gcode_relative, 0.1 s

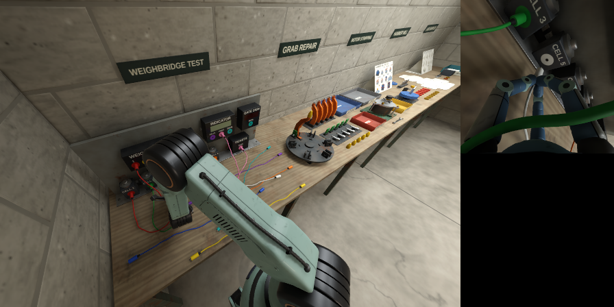R 581 184 894, 90 -3 -43, 18 -88 44, 2, tips 0 -10 147, 5 3 145, -8 7 147. Base. Camera 40 167 1567, 62 -38 -69, -52 -85 0

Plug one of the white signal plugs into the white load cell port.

G91 G1 X2.3 Y-0.2 Z0.0 A-0.1 B-0.2 C-0.3 S0.0
